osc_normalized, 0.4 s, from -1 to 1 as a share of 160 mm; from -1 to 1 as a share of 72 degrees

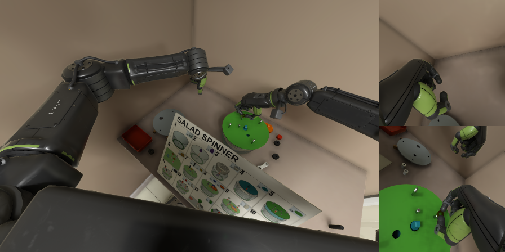R 502 -167 128, 2 4 -100, 53 85 5, 3, tips 17 34 106, 19 59 108, 6 45 63, -10 42 56, -22 42 51. L 593 33 171, 1 1 -100, -100 0 -1, 9, tips 17 -30 106, 18 -65 108, 6 -44 74, -10 -40 66, -22 -39 60. Base. Head 9 56. Camera 95 9 609, 55 8 -83, 15 -99 0

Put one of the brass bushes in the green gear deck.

[0.004, 0.000, -0.028, -0.008, 0.014, 0.000, 0.99, 0.000, 0.000, 0.000, 0.000, 0.000, 0.000, 0.000, 0.000, 0.000, 0.000, 0.000, 0.000, 0.000, 0.000, 0.000, 0.000, 0.000, 0.000, 0.000, 0.000, 0.000, 0.80, 0.000, 0.000, 0.000, 0.000, 0.000, 0.000, 0.000, 0.000, 0.000, 0.000, 0.000, 0.000, 0.000, 0.000, 0.000, 0.000, 0.000, 0.000, 0.000, 0.000]
